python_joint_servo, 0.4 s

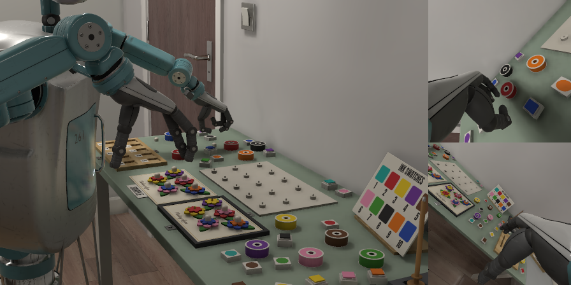R joints 110 98 -70 136 -76 74 -168, 360 -324 264, 0 0 -100, 86 50 0, 96, tips 15 -12 123, 21 106 124, 4 106 125. L joints 79 108 -95 100 71 -30 31, 364 637 49, 0 1 -100, -90 -43 0, 13, tips 17 -27 107, 17 -66 108, 7 -43 74. Torso joints 245. Base. Camera 562 -1302 564, -10 96 -27, 99 10 0
right.servo_j([1.920, 1.704, -1.228, 2.377, -1.333, 1.296, -2.938])
right.gripper.move(0.096)
right.move_thumb(0.015, -0.012, 0.123)
right.move_index(0.021, 0.106, 0.124)
right.move_middle(0.004, 0.106, 0.125)
left.servo_j([1.379, 1.889, -1.659, 1.744, 1.248, -0.515, 0.541])
left.gripper.move(0.013)
left.move_thumb(0.017, -0.027, 0.107)
left.move_index(0.017, -0.066, 0.108)
left.move_middle(0.007, -0.043, 0.074)
torso.move(0.245)
base.move(0.000, 0.000, 0.000)

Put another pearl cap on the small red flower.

right.servo_j([1.921, 1.703, -1.227, 2.376, -1.333, 1.297, -2.938])
left.servo_j([1.350, 1.849, -1.710, 1.610, 1.318, -0.433, 0.519])
left.gripper.move(0.012)
left.move_thumb(0.017, -0.026, 0.107)
